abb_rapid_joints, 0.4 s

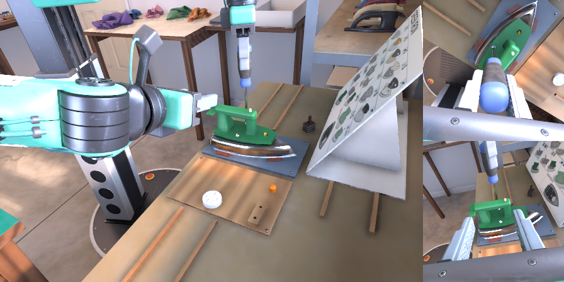R joints -35 62 14 111 133 -56 88, 403 -367 1032, 32 88 -35, 94 -34 -1, 52. L joints 84 -6 -102 85 -95 78 96, 473 -175 1023, -1 0 -100, 8 -100 0, 29. Torso joints 801. Base. Camera 528 -794 1254, -20 79 -58, 98 17 -11
T_ROB_R: MoveAbsJ [-35.4,62.1,14.2,110.7,133.4,-55.7,88.2], vmax, fine, tool0;
T_ROB_R: g_MoveTo 51.6;
T_ROB_L: MoveAbsJ [83.5,-5.9,-102.2,84.7,-95.4,77.8,96.4], vmax, fine, tool0;
T_ROB_L: g_MoveTo 28.9;
Set_torso [801.3];
Set_base [0.0,0.0,0.0];

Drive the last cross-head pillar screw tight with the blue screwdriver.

T_ROB_R: MoveAbsJ [-35.3,62.0,13.9,110.5,133.4,-55.7,88.1], vmax, fine, tool0;
T_ROB_L: MoveAbsJ [82.2,-5.7,-101.1,84.6,-96.8,78.7,148.2], vmax, fine, tool0;
T_ROB_L: g_MoveTo 17.9;
Set_torso [803.1];
